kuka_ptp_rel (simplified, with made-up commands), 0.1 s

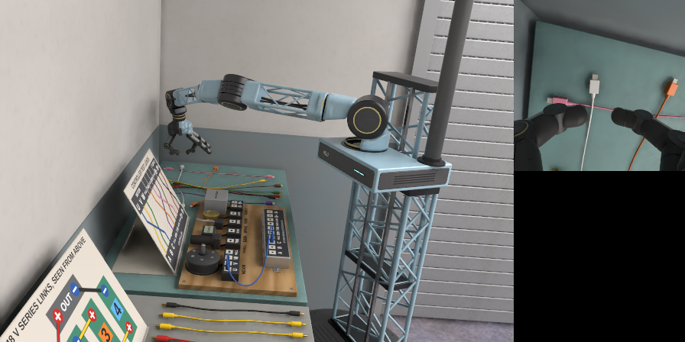R joints 40 86 -63 46 -122 -70 -64, 477 -815 900, -16 -9 -98, -96 26 13, 29, tips 0 -27 158, 30 125 157, 0 25 160, -30 124 157. Torso joints 630. Base. Camera 1106 1367 1612, -40 -86 -32, -91 40 8

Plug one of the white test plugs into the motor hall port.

PTP_REL {A1 0.15, A2 0.38, A3 0.05, A4 -0.35, A5 0.08, A6 0.16, A7 0.17}
GRIP(28.3)
